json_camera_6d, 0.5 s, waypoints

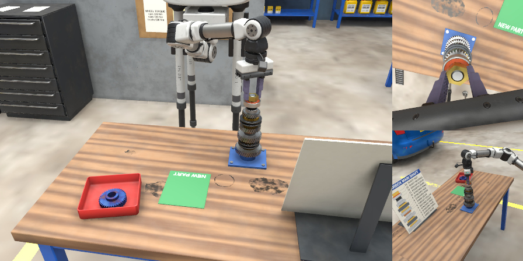R 190 -120 1071, 2 85 52, -95 19 -26, 35. Base. Camera 726, -2 -85 -52
{"arm": {"position": [0.190, -0.120, 1.071], "rotation": [0.319, 0.491, -0.811, -0.947, 0.186, -0.260], "gripper": 0.035}, "base": [0.000, 0.000, 0.000]}

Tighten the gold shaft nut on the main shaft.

{"arm": {"position": [0.190, -0.120, 1.071], "rotation": [-0.727, 0.363, -0.583, -0.687, -0.366, 0.628], "gripper": 0.000}, "base": [0.000, 0.000, 0.000]}
